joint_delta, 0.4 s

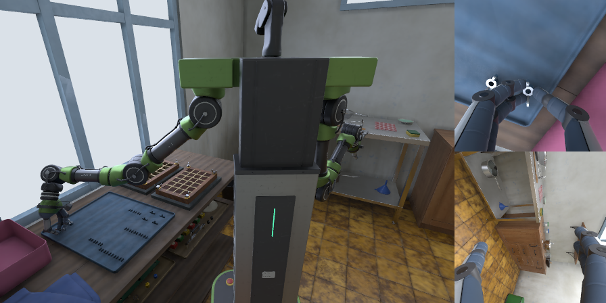R joints 48 2 131 0 -99 0, 432 -608 225, 65 -71 -28, 19 -21 96, 126, tips 0 -75 146, 12 74 147, -12 74 147. L joints 91 44 50 -40 -89 -96, 3 858 33, 0 0 -100, -100 9 0, 7, tips 0 12 145, 12 -13 147, -12 -11 147. Torso joints 538. Base. Camera -767 154 721, 92 -1 -40, -1 -100 -1

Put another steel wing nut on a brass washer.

R500500500500500500500i500500500m500500500 L484478573501472454493t500496498i500504499m500502498
